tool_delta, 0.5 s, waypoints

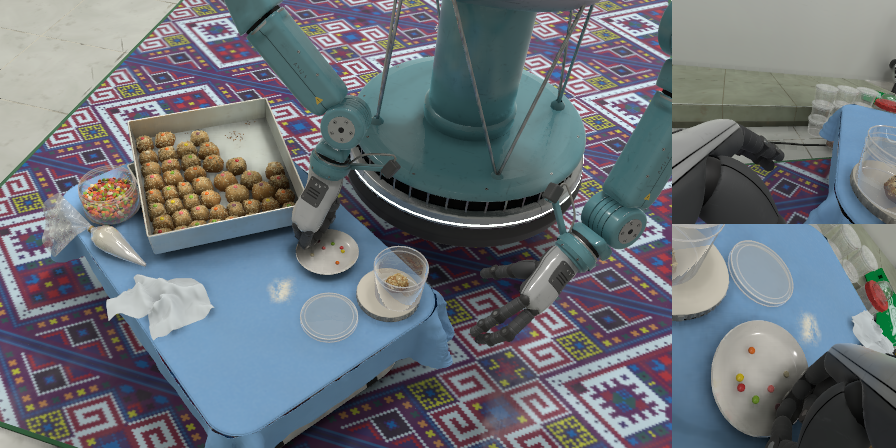R -16 844 792, 6 95 30, -62 27 -74, 0, tips 17 39 106, 19 51 108, 6 43 69. L 236 819 634, -73 65 18, 24 0 97, 96, tips 15 12 123, 21 -106 124, 4 -106 125. Camera 851, 1 72 70, 100 -2 0

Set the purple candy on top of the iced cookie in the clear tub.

R508501501486500502500t500501500i500499500m500500501 L500500500
